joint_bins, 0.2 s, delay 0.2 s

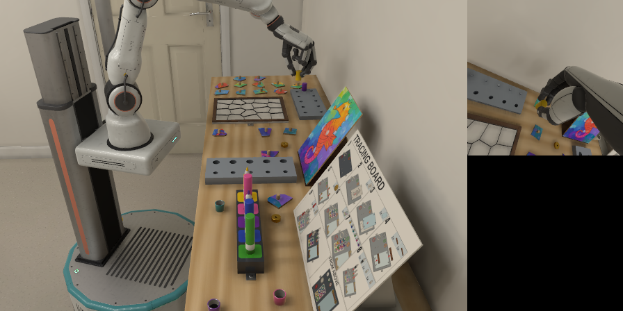R joints -36 12 95 -40 48 34, 620 346 213, 5 2 -100, 99 11 5, 13, tips 21 49 176, 34 84 178, 8 83 177, -14 61 79, -31 59 72. Torso joints 435. Base. Camera 824 -1187 766, -25 82 -52, 96 28 -2

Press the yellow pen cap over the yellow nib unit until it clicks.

146 113 146 147 116 101 0 128 128 128 128 128 128 128 128 128 128 128 128 128 128 128 128 128 128 128
